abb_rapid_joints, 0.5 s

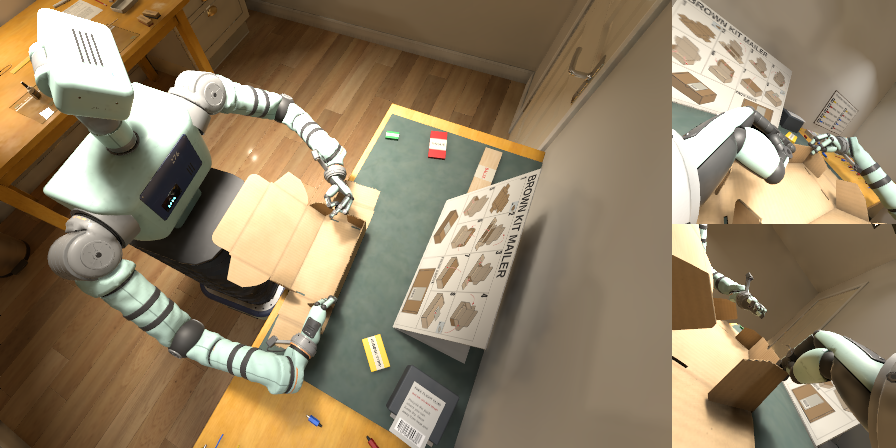R joints 35 22 1 80 125 -90 -44, 540 -123 911, 15 68 -71, 15 70 70, 0, tips 12 57 94, 18 38 104, 2 44 105. L joints 22 44 -22 110 114 -32 30, 472 90 967, -12 -98 -15, -98 14 -12, 0, tips 18 -37 68, 15 -40 104, 5 -37 63. Torso joints 233. Base. Camera 668 -246 1734, -21 37 -91, 94 35 -7
T_ROB_R: MoveAbsJ [35.3,21.9,1.0,79.7,124.7,-90.4,-43.8], vmax, fine, tool0;
T_ROB_R: g_MoveTo 0.0;
T_ROB_R: Set_thumb [11.6,57.4,94.0];
T_ROB_R: Set_index [17.7,37.7,103.8];
T_ROB_R: Set_middle [2.3,44.3,104.7];
T_ROB_L: MoveAbsJ [22.1,43.6,-22.3,110.0,114.2,-31.7,29.6], vmax, fine, tool0;
T_ROB_L: g_MoveTo 0.0;
T_ROB_L: Set_thumb [18.1,-37.3,67.6];
T_ROB_L: Set_index [14.6,-40.3,104.3];
T_ROB_L: Set_middle [5.1,-36.6,62.7];
Set_torso [233.2];
Set_base [0.0,0.0,0.0];

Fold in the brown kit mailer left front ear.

T_ROB_R: MoveAbsJ [35.7,23.3,-1.1,79.8,121.4,-90.6,-42.0], vmax, fine, tool0;
T_ROB_R: Set_thumb [16.0,65.5,88.3];
T_ROB_R: Set_index [14.5,17.8,91.0];
T_ROB_R: Set_middle [4.4,32.7,98.6];
T_ROB_L: MoveAbsJ [22.3,43.5,-22.4,109.8,114.2,-31.9,29.5], vmax, fine, tool0;
T_ROB_L: Set_thumb [18.3,-37.4,67.9];
T_ROB_L: Set_index [14.5,-39.8,104.8];
T_ROB_L: Set_middle [5.7,-36.6,62.5];
Set_base [0.0,0.2,0.0];
